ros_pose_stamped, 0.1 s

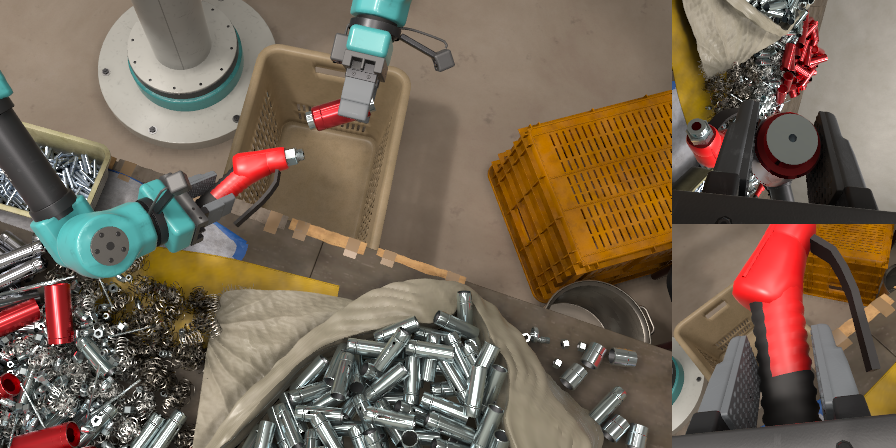R 779 -93 897, -18 88 -44, 97 23 7, 36. L 796 122 1016, 70 -58 -41, 29 -29 91, 33. Camera 1160 -100 1828, -27 15 -95, 43 90 2
right_pose: {position: {x: 0.7790, y: -0.0927, z: 0.8969}, orientation: {x: -0.510, y: -0.676, z: -0.350, w: 0.399}}
right_gripper: {position: 0.0364}
left_pose: {position: {x: 0.7955, y: 0.1216, z: 1.0161}, orientation: {x: 0.767, y: 0.342, z: 0.239, w: 0.488}}
left_gripper: {position: 0.0333}

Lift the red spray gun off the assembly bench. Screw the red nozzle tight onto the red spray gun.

right_pose: {position: {x: 0.7765, y: -0.0928, z: 0.8975}, orientation: {x: -0.500, y: -0.686, z: -0.341, w: 0.404}}
right_gripper: {position: 0.0265}
left_pose: {position: {x: 0.7867, y: 0.1165, z: 1.0191}, orientation: {x: 0.761, y: 0.355, z: 0.217, w: 0.499}}
left_gripper: {position: 0.0000}
